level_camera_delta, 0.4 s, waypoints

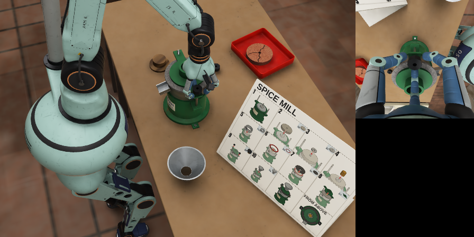R 66 1071 875, 0 100 1, -98 0 17, 38, tips 0 -27 146, 24 14 147, -23 13 146. Base. Camera 1275, 0 82 58, 100 0 0

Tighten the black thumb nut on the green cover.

R500500500500503500488t500507500i494496500m505497500 B500500500
